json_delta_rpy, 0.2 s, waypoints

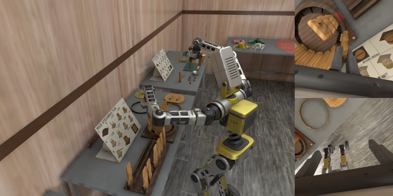R 516 -232 402, 0 0 -100, 0 -100 0, 110. L 466 337 194, -1 1 -100, 35 94 0, 10. Base. Camera -597 1200 1117, 68 -54 -50, -64 -77 -4

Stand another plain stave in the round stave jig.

{"right": {"position": {"x": -0.2, "y": 0.2, "z": -0.1}}, "left": {"position": {"x": 17.8, "y": -17.7, "z": -4.0}, "rotation": {"roll": 0.1, "pitch": -0.4, "yaw": -0.6}, "grip": 0.00}}
